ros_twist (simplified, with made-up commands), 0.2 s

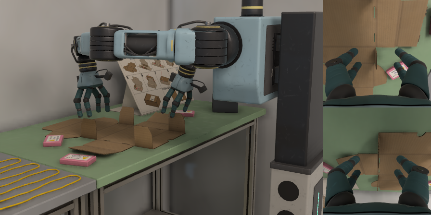R 383 -126 85, 32 -1 -95, -4 100 -3, 79, tips 19 -45 131, 19 50 131, -19 50 131, -19 -49 131. L 555 115 103, -14 1 -99, -5 100 1, 79, tips 19 46 131, 19 -49 131, -19 -46 131, -19 49 131. Base. Camera -430 1225 417, 53 -82 -20, -84 -54 0

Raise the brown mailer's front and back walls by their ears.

right_twist: {linear: {x: 0.000, y: 0.001, z: -0.062}, angular: {x: 0.02, y: -0.02, z: -0.01}}
right_gripper: {position: 0.058}
right_thumb: {thumb_x: 0.000, thumb_y: 0.036, thumb_z: 0.000}
right_index: {index_x: 0.000, index_y: -0.032, index_z: 0.000}
right_middle: {middle_x: 0.000, middle_y: -0.035, middle_z: 0.000}
right_ring: {ring_x: 0.000, ring_y: 0.034, ring_z: 0.000}
left_twist: {linear: {x: 0.048, y: -0.002, z: -0.100}, angular: {x: 0.00, y: 0.02, z: 0.00}}
left_gripper: {position: 0.058}
left_thumb: {thumb_x: 0.000, thumb_y: -0.037, thumb_z: 0.000}
left_index: {index_x: 0.000, index_y: 0.034, index_z: 0.000}
left_middle: {middle_x: 0.000, middle_y: 0.030, middle_z: 0.000}
left_ring: {ring_x: 0.000, ring_y: -0.034, ring_z: 0.000}
cmd_vel: {linear: {x: 0.000, y: 0.000}, angular: {z: 0.00}}
